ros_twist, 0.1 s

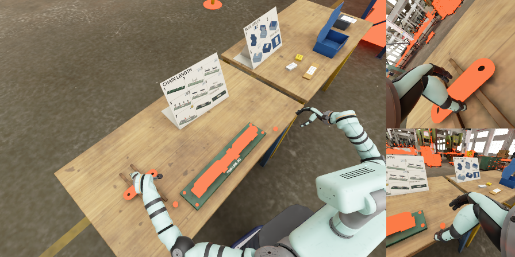R 468 -353 1051, 37 53 -76, 82 -57 0, 67, tips 12 -1 104, 18 79 105, 3 79 105. L 661 466 884, 0 0 -100, -97 -25 0, 62, tips 12 -2 105, 17 -77 106, 3 -76 105. Base. Camera 169 466 1916, 50 -31 -81, -53 -85 0

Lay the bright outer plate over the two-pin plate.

right_twist: {linear: {x: 0.000, y: 0.000, z: 0.000}, angular: {x: 0.00, y: 0.00, z: 0.00}}
right_gripper: {position: 0.068}
right_thumb: {thumb_x: 0.000, thumb_y: 0.000, thumb_z: 0.000}
right_index: {index_x: 0.000, index_y: 0.000, index_z: 0.000}
right_middle: {middle_x: 0.000, middle_y: 0.000, middle_z: 0.000}
left_twist: {linear: {x: 0.000, y: 0.002, z: -0.055}, angular: {x: 0.00, y: 0.00, z: 0.00}}
left_gripper: {position: 0.062}
left_thumb: {thumb_x: 0.000, thumb_y: 0.000, thumb_z: 0.000}
left_index: {index_x: 0.000, index_y: 0.000, index_z: 0.000}
left_middle: {middle_x: 0.000, middle_y: 0.000, middle_z: 0.000}
cmd_vel: {linear: {x: 0.000, y: 0.000}, angular: {z: 0.00}}
